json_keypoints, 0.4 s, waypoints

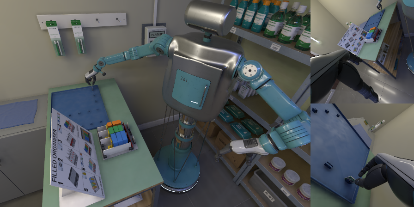R 196 -808 70, -8 -16 -98, 81 -59 3, 2, tips 15 34 125, 16 59 126, 6 44 74. L 400 329 302, 0 0 -100, -42 91 0, 96, tips 15 12 123, 21 -106 124, 4 -106 125. Base. Camera 886 265 857, -66 -41 -63, -57 82 6
{"right": {"points": [205.2, -789.0, 187.7, 187.0, -801.5, 69.2, 204.9, -814.5, 69.9], "thumb": [15.2, 34.3, 124.5], "index": [15.8, 58.9, 125.7], "middle": [6.3, 44.0, 74.2]}, "left": {"points": [399.9, 329.6, 422.5, 375.5, 382.0, 302.4, 424.6, 276.9, 302.6], "thumb": [15.2, 12.0, 123.1], "index": [21.2, -105.7, 124.2], "middle": [4.1, -106.2, 125.3]}, "base": [0.0, 0.0, 0.000]}

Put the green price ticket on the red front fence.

{"right": {"points": [205.5, -787.8, 155.7, 186.6, -800.6, 37.3, 206.8, -814.8, 38.1], "thumb": [15.2, 32.3, 124.5], "index": [15.8, 60.8, 125.8], "middle": [6.3, 44.2, 73.8]}, "left": {"points": [399.9, 329.5, 422.2, 375.5, 381.9, 302.1, 424.6, 276.8, 302.3], "thumb": [15.1, 11.9, 123.1], "index": [21.2, -105.6, 124.3], "middle": [4.1, -106.1, 125.3]}, "base": [0.0, -0.1, 0.000]}
